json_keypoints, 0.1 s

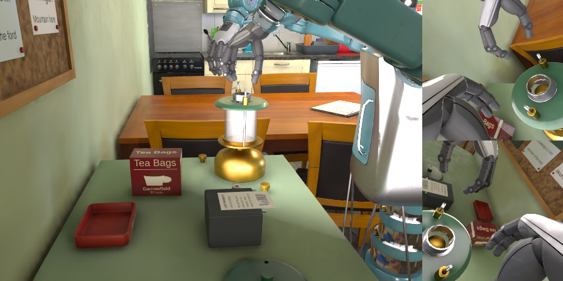R 530 -80 303, -1 0 -100, 45 89 0, 52, tips 15 13 124, 24 80 125, 7 80 125. L 449 76 306, 0 0 -100, -95 32 0, 46, tips 16 -17 124, 24 -77 125, 7 -78 125. Base. Camera 312 959 441, 23 -92 -32, -97 -24 0
{"right": {"points": [530.3, -80.6, 423.2, 513.5, -112.3, 303.2, 545.7, -48.0, 303.3], "thumb": [15.2, 13.3, 124.1], "index": [24.2, 80.0, 125.3], "middle": [6.6, 80.1, 125.0]}, "left": {"points": [448.4, 75.8, 426.1, 417.4, 86.2, 306.0, 479.7, 65.0, 306.2], "thumb": [15.5, -16.6, 124.3], "index": [23.8, -77.2, 125.1], "middle": [6.6, -77.5, 125.1]}, "base": [0.0, 0.0, 0.000]}

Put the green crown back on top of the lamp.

{"right": {"points": [566.9, -78.6, 393.2, 552.6, -111.7, 273.2, 579.8, -44.8, 273.3], "thumb": [15.3, 12.9, 124.1], "index": [24.1, 80.3, 125.3], "middle": [6.6, 80.3, 124.9]}, "left": {"points": [452.1, 135.5, 425.1, 420.3, 145.2, 305.0, 484.2, 125.3, 305.2], "thumb": [15.5, -15.5, 124.3], "index": [23.8, -77.3, 125.0], "middle": [6.6, -77.7, 125.1]}, "base": [0.0, 0.1, 0.000]}
